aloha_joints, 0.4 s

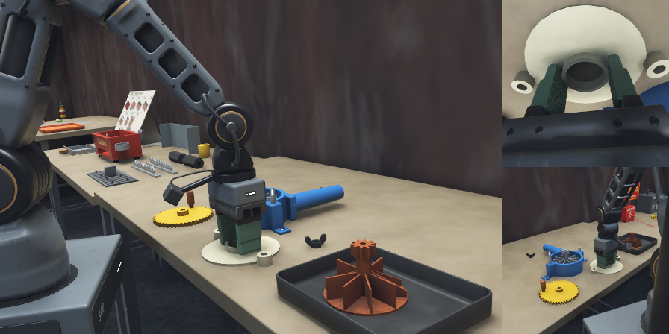R joints 0 13 129 0 37 -23, 401 2 18, 0 0 -100, -40 91 0, 50. Torso joints 412. Base. Camera 353 -709 279, 10 98 -20, 99 -12 -8
[-0.007, 0.235, 2.257, -0.001, 0.648, -0.407, 0.53, 0.412, 0.000, 0.000, 0.000]

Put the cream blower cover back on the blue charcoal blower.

[-0.037, 0.129, 2.205, -0.002, 0.805, -0.377, 0.42, 0.413, 0.000, 0.000, 0.000]
